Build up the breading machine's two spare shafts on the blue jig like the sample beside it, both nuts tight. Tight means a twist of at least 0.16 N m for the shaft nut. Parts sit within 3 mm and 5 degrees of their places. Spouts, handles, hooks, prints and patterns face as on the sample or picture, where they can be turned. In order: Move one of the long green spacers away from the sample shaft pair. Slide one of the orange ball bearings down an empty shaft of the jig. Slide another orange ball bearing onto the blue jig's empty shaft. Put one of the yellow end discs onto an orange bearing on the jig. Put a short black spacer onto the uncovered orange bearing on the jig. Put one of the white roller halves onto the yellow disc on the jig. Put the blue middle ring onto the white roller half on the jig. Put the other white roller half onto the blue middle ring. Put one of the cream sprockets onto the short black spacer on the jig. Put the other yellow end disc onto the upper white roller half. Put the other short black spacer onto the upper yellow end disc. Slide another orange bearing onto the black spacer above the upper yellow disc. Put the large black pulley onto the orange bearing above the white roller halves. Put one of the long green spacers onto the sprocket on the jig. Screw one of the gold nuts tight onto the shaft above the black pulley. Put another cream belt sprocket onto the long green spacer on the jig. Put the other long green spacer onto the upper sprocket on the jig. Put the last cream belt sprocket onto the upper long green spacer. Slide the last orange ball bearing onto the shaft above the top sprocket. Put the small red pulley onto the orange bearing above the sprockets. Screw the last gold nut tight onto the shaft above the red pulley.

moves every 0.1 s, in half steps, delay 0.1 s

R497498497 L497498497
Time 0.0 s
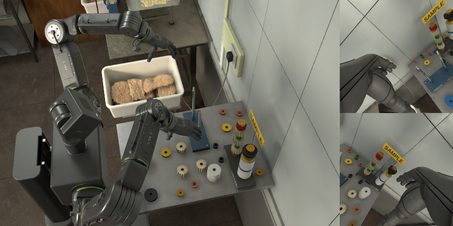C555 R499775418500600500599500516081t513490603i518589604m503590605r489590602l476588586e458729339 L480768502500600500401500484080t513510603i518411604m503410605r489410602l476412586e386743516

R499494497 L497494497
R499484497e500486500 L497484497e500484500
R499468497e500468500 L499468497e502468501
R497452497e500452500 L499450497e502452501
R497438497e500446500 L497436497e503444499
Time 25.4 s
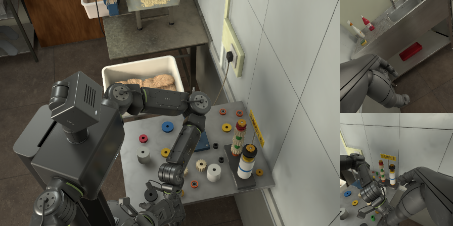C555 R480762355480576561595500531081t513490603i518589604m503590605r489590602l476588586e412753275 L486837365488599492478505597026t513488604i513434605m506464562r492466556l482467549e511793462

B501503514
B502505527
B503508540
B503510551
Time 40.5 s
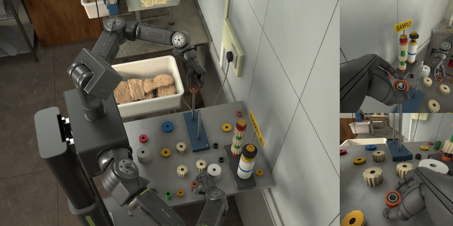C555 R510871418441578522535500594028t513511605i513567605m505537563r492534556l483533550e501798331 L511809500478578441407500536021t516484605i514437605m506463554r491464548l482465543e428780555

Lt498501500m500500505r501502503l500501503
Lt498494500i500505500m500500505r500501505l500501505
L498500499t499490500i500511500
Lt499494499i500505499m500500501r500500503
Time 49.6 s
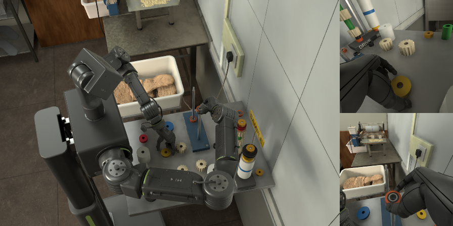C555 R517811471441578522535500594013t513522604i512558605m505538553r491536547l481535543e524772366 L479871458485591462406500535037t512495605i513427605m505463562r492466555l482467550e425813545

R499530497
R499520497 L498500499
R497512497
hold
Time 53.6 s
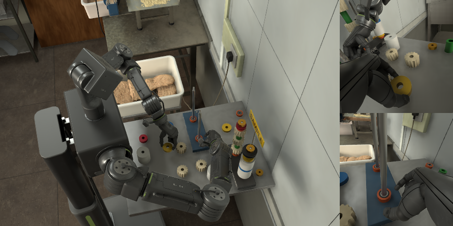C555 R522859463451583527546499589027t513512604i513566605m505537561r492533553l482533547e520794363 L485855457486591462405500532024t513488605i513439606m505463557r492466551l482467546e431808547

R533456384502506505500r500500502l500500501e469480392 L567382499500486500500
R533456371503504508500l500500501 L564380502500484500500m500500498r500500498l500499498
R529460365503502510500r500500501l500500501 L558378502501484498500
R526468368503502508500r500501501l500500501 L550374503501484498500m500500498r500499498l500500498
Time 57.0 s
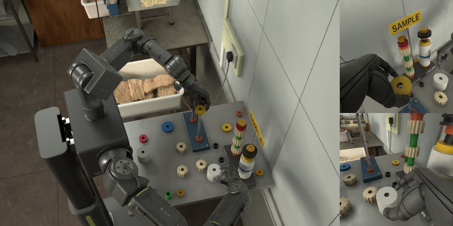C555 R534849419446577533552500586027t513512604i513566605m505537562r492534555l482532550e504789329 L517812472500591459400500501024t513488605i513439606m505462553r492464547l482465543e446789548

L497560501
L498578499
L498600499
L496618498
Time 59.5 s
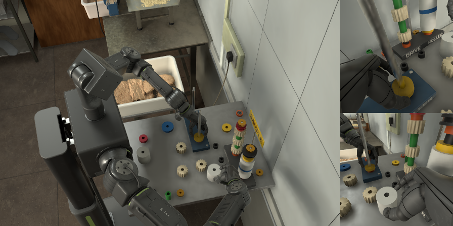C555 R534849419446577533552500586027t513512604i513566605m505537562r492534555l482532550e503789329 L516860475503592460400501494034t513494605i513431606m505463555r492464548l482466544e436812543

L454486507500454494500m500500505r500501503e460526497
L444488501496452494500m500500504r500500502l500500501
L437492491490452494500m500501503r500500502l500500501
L432494476483454495500m500500502l500500501
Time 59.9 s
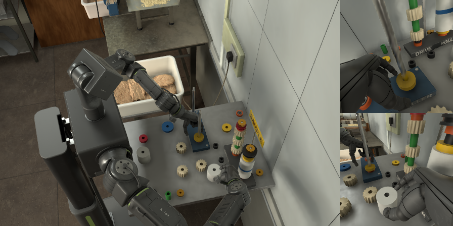C555 R534849419446577533552500586027t513512604i513566605m505537562r492534555l482532550e504789329 L509858476516591462405504469035t513494604i513428606m505463561r492466552l482466547e428816543

L432496459477458493500r500500502l500500501
L451496439473462491500m500500501r500500502l501501503
L481496421471466490500e501570435
L522498403470466490500e535580410
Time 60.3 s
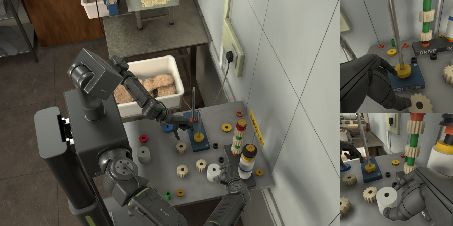C555 R533849419446577533552500586027t513512604i513566605m505537562r492534555l482532550e504789330 L500857467531584456417502445035t513494604i513428606m505463562r492466555l482467549e423826536

L560500397471466492500e561580389
L594504407472464495500e578572378
L615508426475462498500e587554378
L627514455479462504500e587532393
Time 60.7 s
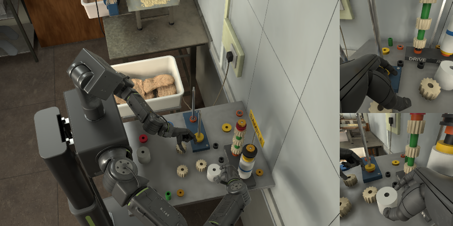C555 R534849419446577533552500586027t513512604i513566605m505537562r492534555l482532550e504789330 L510858453542576450427495431035t513494604i513428606m505463563r492466555l482467550e434838518

L625520480482462508500e581514408
L609524497485466509500e568502429
L588528506487472510500
L560528507493482508500
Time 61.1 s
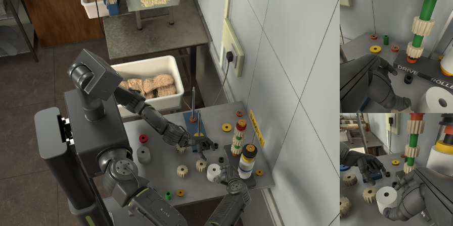C555 R534849419446577533552500586027t513512604i513566605m505537562r492534555l482532550e504789330 L530861448549573452444485419035t513494604i513428606m505463563r492466555l482467550e445840504

L537528504496488505500
L516518502
L506510502
hold
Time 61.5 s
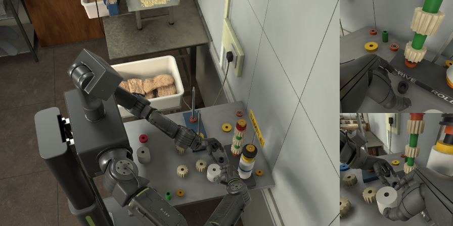C555 R534849419446577533552500586027t513512604i513566605m505537562r492534555l482532550e504789330 L537865449550573454450481415035t513494604i513428606m505463563r492466555l482467550e448840500

hold
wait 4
L498498504
hold
hold
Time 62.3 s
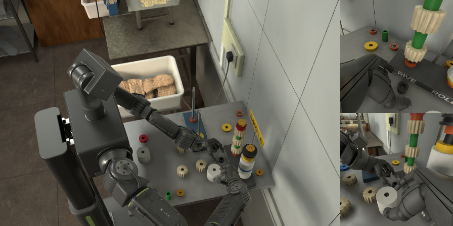C555 R534849419446577533552500586027t513512604i513566605m505537562r492534555l482532550e504789330 L537866449550573454450481415035t513494604i513428606m505463563r492466555l482467550e448840500

L497498501
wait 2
L503508497t500495500i500504500
L509516493
L512522492i500505500
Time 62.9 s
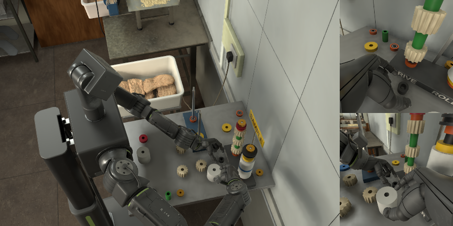C555 R534849419446577533552500586027t513512604i513566605m505537562r492534555l482532550e504789330 L537866449550573454450481415032t513491605i513430606m505463563r492466555l482467550e448840500

L509522495t500497500
L505516498498500499500t500492499i500508499m500500498r500500499l500500499
L500510500t500499500i500502500m499500500r499500500l500499500
Li500498500m500500501l500500501
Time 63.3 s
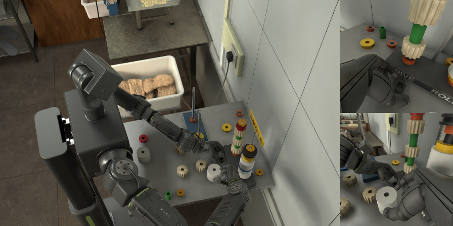C555 R534849419446577533552500586027t513512604i513566605m505537562r492534555l482532550e504789330 L539870448550573454450481416022t513485604i513437605m505463562r492466555l482467549e449840498

Lm500500501r500500501l500500501
hold
hold
L497500501t500497500i500503500
Lt500491500i500508500
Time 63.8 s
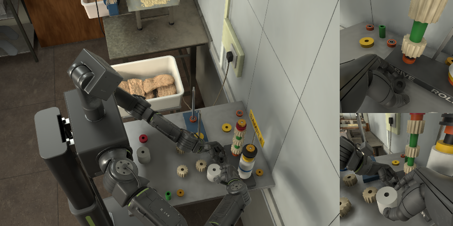C555 R534849419446577533552500586027t513512604i513566605m505537562r492534555l482532550e504789330 L539870448550573454450481416026t513487605i513434605m505463563r492466556l482467550e448840498

L497502501t500487500i500512500
Lt500489500i500511500
Lt500496499i500505499m500500499r500500499l500500499
L497496501t501492497i501509497m500500498r500500498l500500498
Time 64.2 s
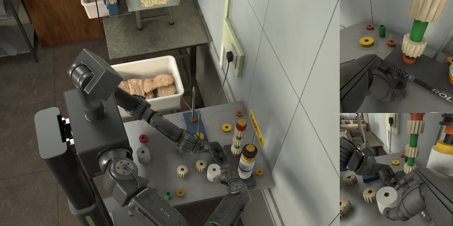C555 R534849419446577533552500586027t513512604i513566605m505537562r492534555l482532550e504789330 L539871448550573454450481416010t513477605i513444606m505463562r492466556l482467550e448840498

L493480501500504500500t501486495i502513495m500500497r500500497l501500498
L487462501500510500500l501500498
L468444500500520500500i502513496m500500497r500500498l501500498e496488542
L448434500500532500500r500500498
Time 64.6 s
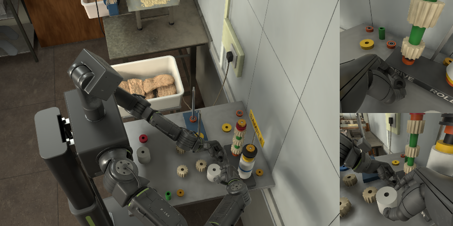C555 R534849419446577533552499586027t513512604i513566605m505537562r492534555l482532550e504789330 L537866448548573451446481418008t513475604i513445605m505463559r492467553l483467547e448840501

L429426499500540500500m500500497r500500498l500500498
L417420496500548500500t501488497r500500498l500500498
L413406497500550500500e483470577
L413392497500548500500m500500498r500500498l500499498e495460576
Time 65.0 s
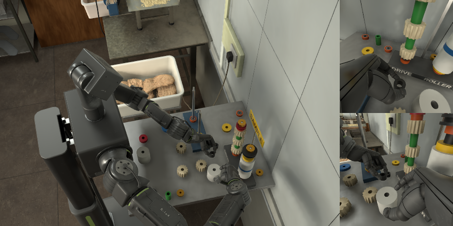C555 R534849419446577533552499586027t513512604i513566605m505537562r492534555l482532550e504789330 L525853447535573442428481433008t513476604i513445605m505463556r492467550l482467545e445837512

L418378499500546500500e515442580
L425370504500542500500e535412590
L434366514500542500500m500499498r500499499l500499499e544382603
L441364528499540502500e540354609
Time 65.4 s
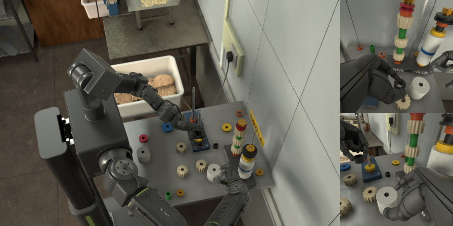C555 R534849419446577533552499586027t513512604i513566605m505537562r492534555l482532550e504789330 L513833447521573435414482452009t513476604i513445605m505463554r492466549l482466544e449825526

L454368550499540502500e513334616
L466376573499538502500e475334613
L483390599499536502500r499499499
L499406618499536502500
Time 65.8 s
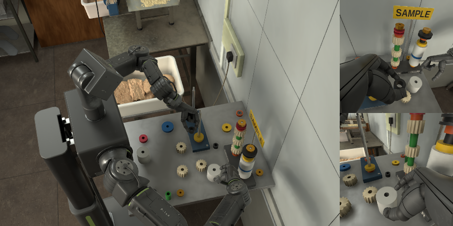C555 R534849419446577533552500586027t513512604i513566605m505537562r492534555l482532550e504789330 L506813457506574432406481471009t513476604i513445605m505462553r492466548l482465543e448799544

L514426633500534500500
L525444640498534499500
L527462639498530499500
L526480632498528499500
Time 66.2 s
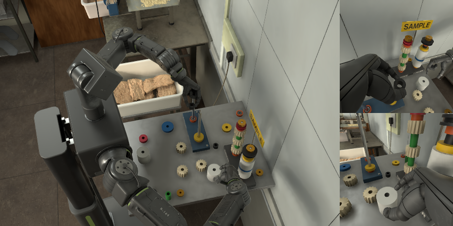C555 R534849419446577533552500586027t513512604i513566605m505537562r492534555l482532550e504789330 L509803479493573432403480489009t513476604i513445605m505462553r491465547l482465543e434789553

L517494613499522497500
L509502594501516498500
L498506568501510498500
L491506548
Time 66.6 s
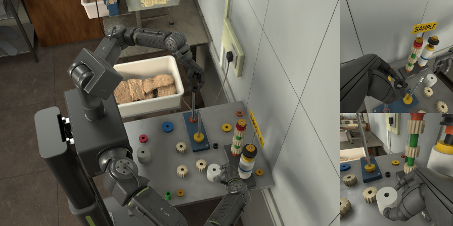C555 R534849419446577533552500586027t513512604i513566605m505537562r492534555l482532550e504789330 L512803496486573433402481500009t513476604i513445605m505462553r491465547l482465543e428788554

hold
L494502510
L497500503
hold
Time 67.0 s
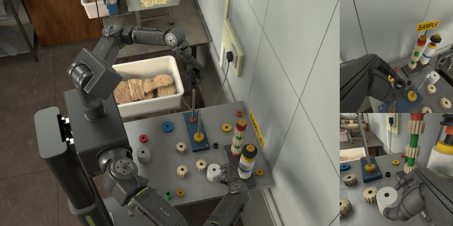C555 R534849419446577533552500586027t513512604i513566605m505537562r492534555l482532550e504789330 L511803500485573433402481501009t513476604i513445605m505462553r491465547l482465543e426787555

hold
hold
hold
hold
L497500497t502487496r500499499
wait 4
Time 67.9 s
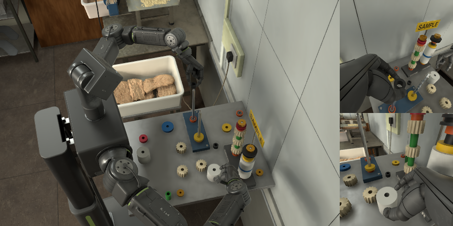C555 R534849419446577533552500586027t513512604i513566605m505537562r492534555l482532550e504789330 L511804499485573433402481501009t513475604i513445605m505462553r491464547l482465543e426788555

L497502501500502500500
L497506503
L497510503
L497516501
L498522499
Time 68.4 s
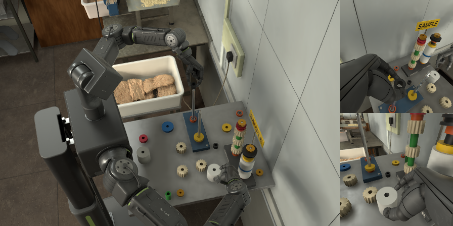C555 R534849419446577533552500586027t513512604i513566605m505537562r492534555l482532550e504789330 L511805500485573433402481502009t513475604i513445605m505462553r491464547l482465543e426788555

L498528499
L498536499
L498544499
L498562499
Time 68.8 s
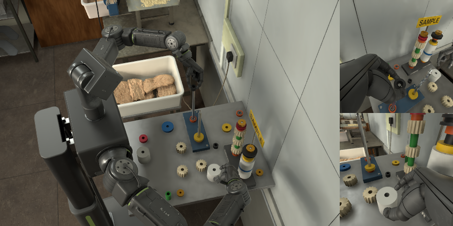C555 R534849419446577533552500586027t513512604i513566605m505537562r492534555l482532550e504789330 L511810500485573433402481502009t513475604i513445605m505462553r491464547l482465543e425790555

L498582499
L496608498
L496628500e493536491
L496638500e496538490
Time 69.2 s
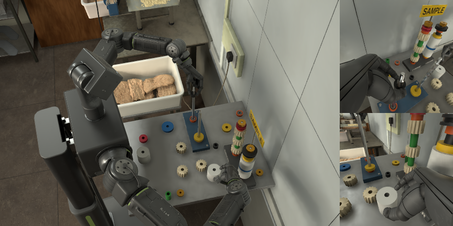C555 R534849419446577533552500586027t513512604i513566605m505537562r492534555l482532550e504789330 L511824500485573433402481502009t513475604i513445605m505462553r491464547l482465543e423795554

L497642501
L498638499
L496630498
L496610498
